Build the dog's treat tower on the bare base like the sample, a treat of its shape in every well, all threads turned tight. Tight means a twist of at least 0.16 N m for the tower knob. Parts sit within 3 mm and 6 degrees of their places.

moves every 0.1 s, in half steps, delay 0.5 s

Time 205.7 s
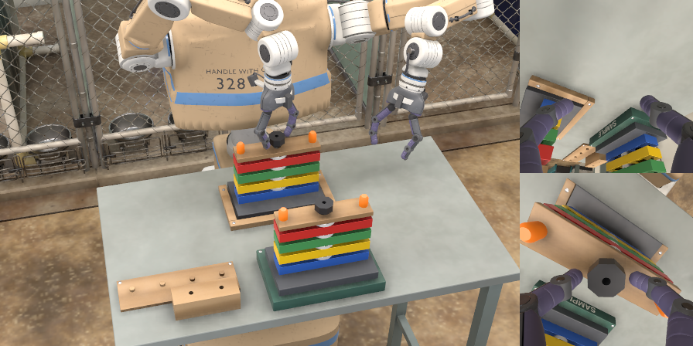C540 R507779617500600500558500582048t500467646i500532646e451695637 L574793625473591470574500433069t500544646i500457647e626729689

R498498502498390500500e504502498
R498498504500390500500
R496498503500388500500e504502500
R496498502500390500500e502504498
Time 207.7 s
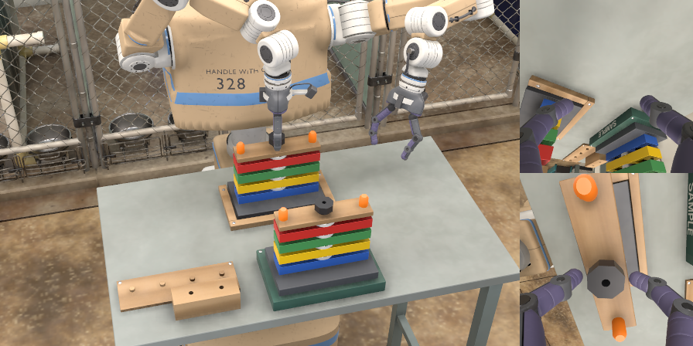C540 R507779617500600500518500402048t500467646i500532646e451692642 L575793625473591470574500433069t500544646i500457647e626729689

hold
R498496502t500507500i500494500
Rt500503500i500496500
R498498502500500498500t500513497i500482496
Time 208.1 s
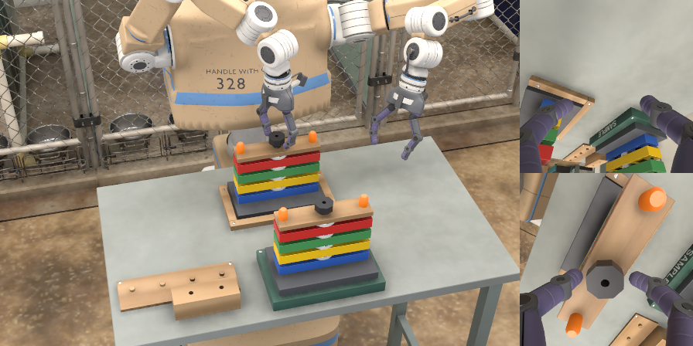C540 R507779617500600500567500426048t500467646i500532646e453691646 L575793625473591470574500433069t500544646i500457647e626729689

Rt500505500i500496500
R496498502i500497501
R496496502500506500500t500508498i500488497
R498498502500544500500t500520492i500471488
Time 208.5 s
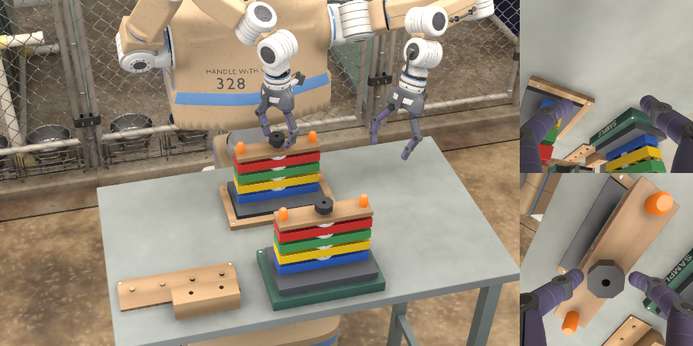C540 R507779617500600500569500428043t500470646i500530646e453691647 L575793625473591470574500433069t500544646i500457647e626729688

R498498502500584500500t500528487i500460478
R498498502500606500500t500526489i500462481e496512469
R498498502500608500500t500527488i500461480
R498496502500610500500e496516465
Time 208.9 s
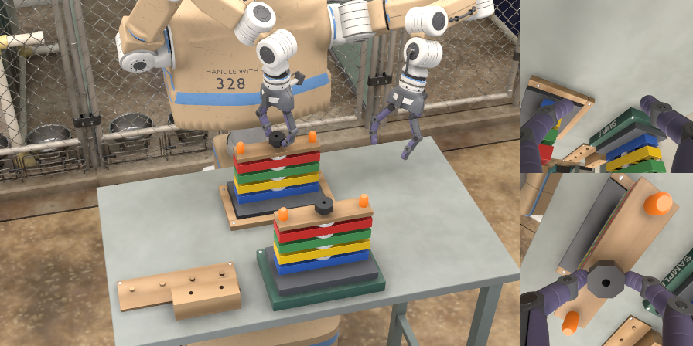C540 R507779617501600500569499428034t500474646i500525646e452691647 L574793625473591470574500433069t500544646i500457647e626729688

R498496502500610500500
R498498502500606500500
R498498502500606500500
R498498502500608500500
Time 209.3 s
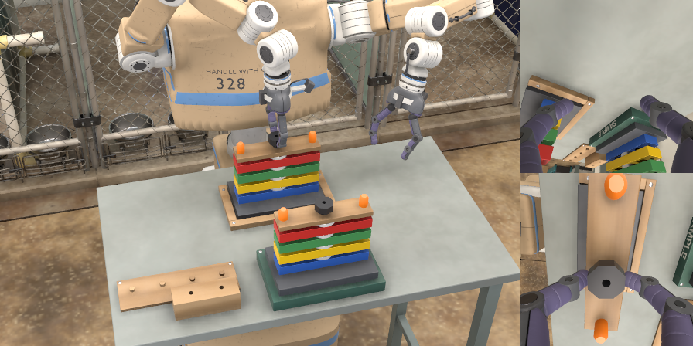C540 R507779617500600500518500402030t500476645i500523645e451692643 L574793625473591470574500433069t500544646i500457647e626729688

R498498504500608500500t500526489i500462481
R498498504500608500500
R498498504500608500500
R498498504500608500500
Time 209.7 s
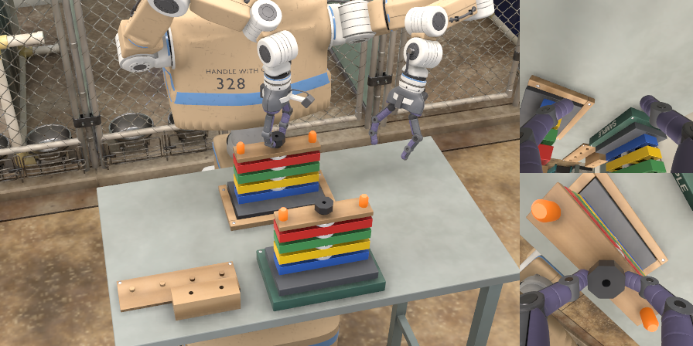C540 R507779617500600500443500418030t500476645i500523645e451695637 L574793625473591470574500433069t500544646i500457647e626729689

R498498504500610500500e505514489
R498498504500610500500
R500498502498608500500
R500498502500608500500e507508493
